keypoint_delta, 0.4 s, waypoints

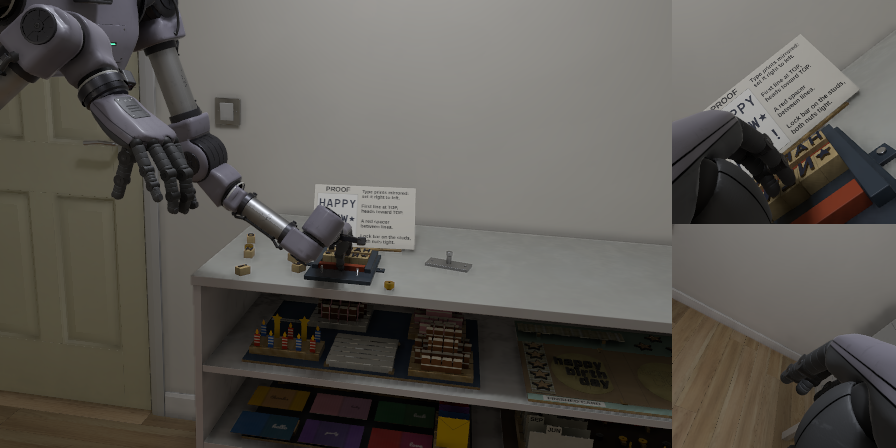R -242 213 900, 0 100 0, 91 0 -42, 96, tips 15 -12 123, 26 105 124, 5 106 125, -16 106 122, -40 102 103. L 36 519 1604, 8 90 43, -17 44 -88, 43, tips 15 -18 124, 23 -75 125, 5 -76 126, -11 -40 66, -27 -37 60. Base. Camera 558, 1 26 97, 100 -4 0

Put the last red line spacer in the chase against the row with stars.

R500500500 L505500530498501495500498503t500501500i500499500m500500500r500500500l500500499 B500500500
